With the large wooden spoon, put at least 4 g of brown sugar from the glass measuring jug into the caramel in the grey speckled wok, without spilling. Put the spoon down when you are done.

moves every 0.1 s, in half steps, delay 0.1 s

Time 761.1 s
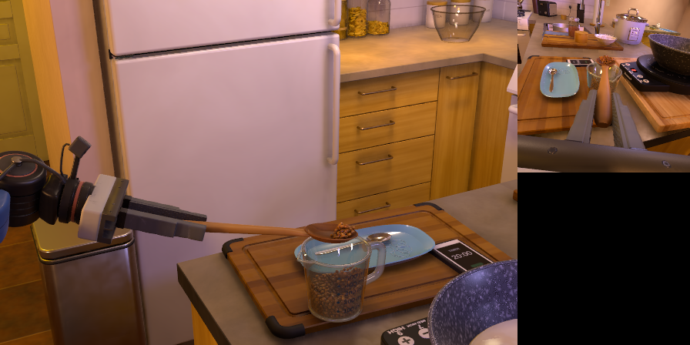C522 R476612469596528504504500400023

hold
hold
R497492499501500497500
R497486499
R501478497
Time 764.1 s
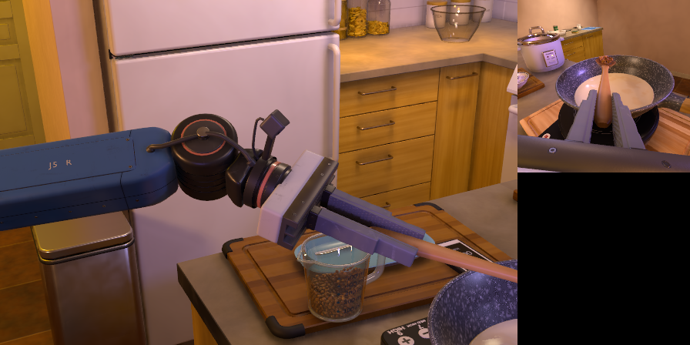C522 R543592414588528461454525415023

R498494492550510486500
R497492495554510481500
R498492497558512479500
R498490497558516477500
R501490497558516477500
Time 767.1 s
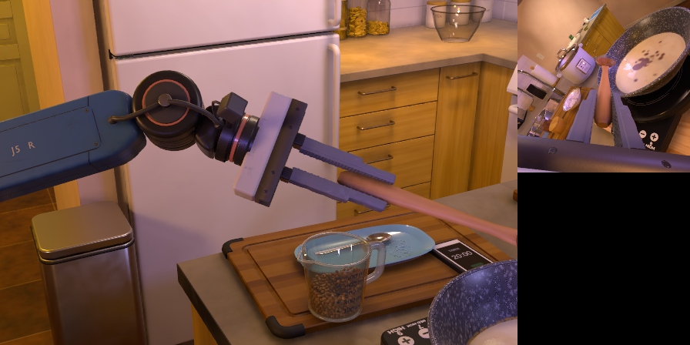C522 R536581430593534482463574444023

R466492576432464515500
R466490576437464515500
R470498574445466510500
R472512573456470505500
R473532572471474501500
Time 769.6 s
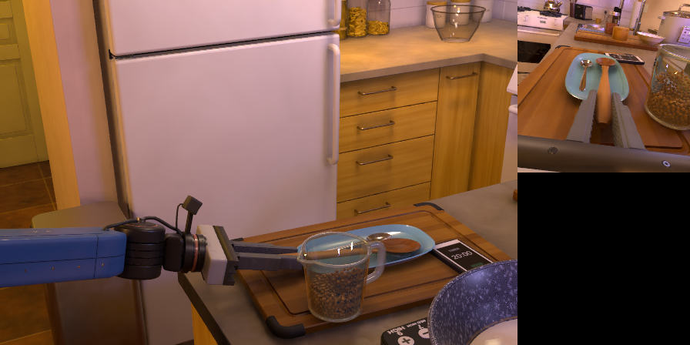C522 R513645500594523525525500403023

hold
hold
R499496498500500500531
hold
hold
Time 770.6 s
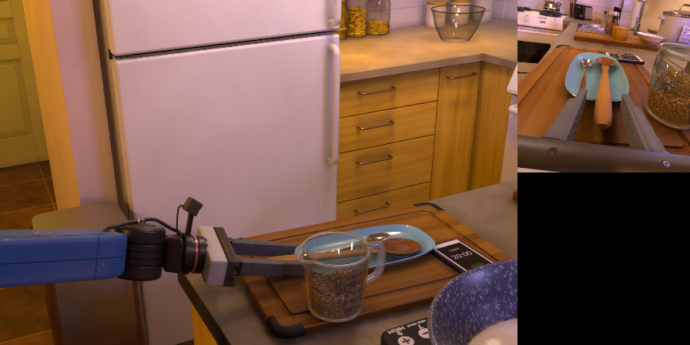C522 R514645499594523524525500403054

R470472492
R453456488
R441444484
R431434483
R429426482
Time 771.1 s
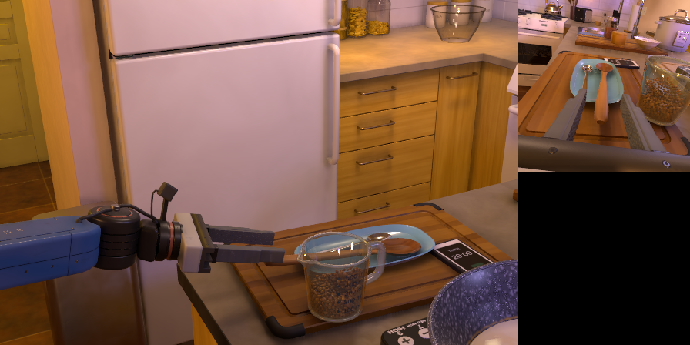C522 R502635497594523524525500403054

R430424481
R441434484
R458454488
R477472493
R491488496
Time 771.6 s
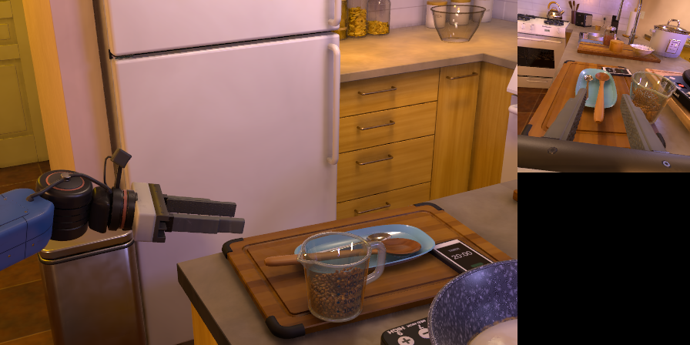C522 R488620493594523524525500403054

R497494499
hold
hold
hold
hold
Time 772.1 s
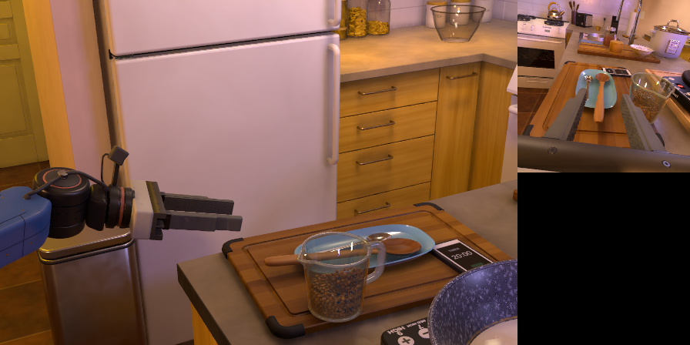C522 R487619493594523525525500403054

hold
hold
hold
hold
hold
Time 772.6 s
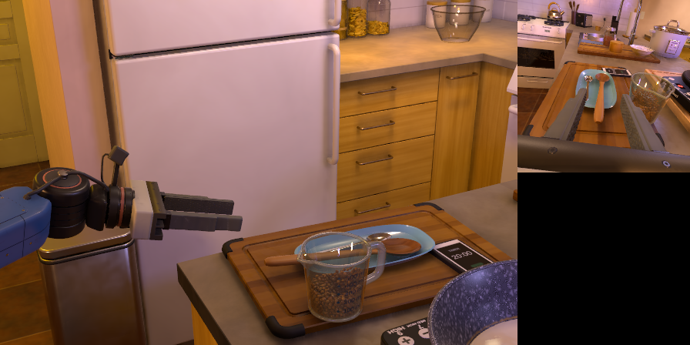C522 R487619493594523525525500403054

hold
hold
hold
hold
hold
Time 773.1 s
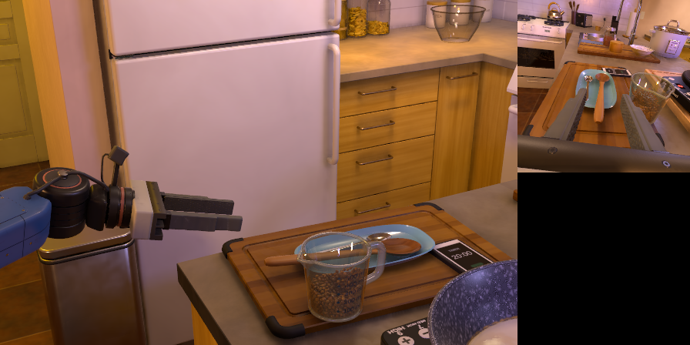C522 R487619493594523525525500403054

hold
hold
hold
hold
hold
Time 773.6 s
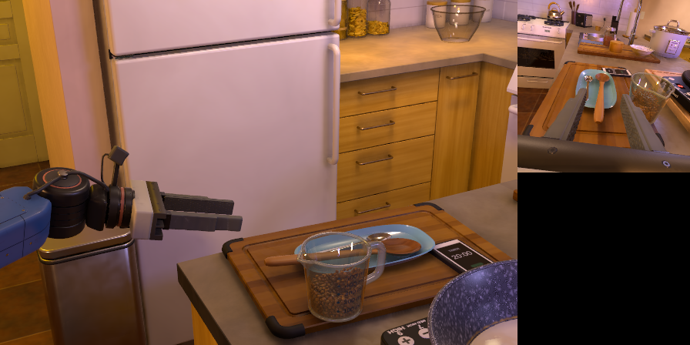C522 R487619493594523525525500403054

done
